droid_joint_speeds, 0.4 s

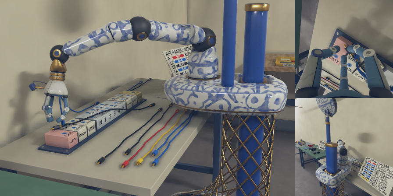R joints -51 73 -39 47 58 62 113, 581 452 102, 4 30 -95, -14 -94 -31, 24, tips 0 -20 147, 17 10 146, -17 10 147. Torso joints 596. Base. Camera -128 1542 530, 27 -92 -27, -96 -28 -3

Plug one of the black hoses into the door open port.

[-0.03, 0.03, -0.04, 0.10, 0.14, -0.07, -0.12, 0.84, 0.000, 0.000, 0.000, 0.000, 0.000, 0.000, 0.000, 0.000, 0.000, 0.000, 0.000, 0.000, 0.000]
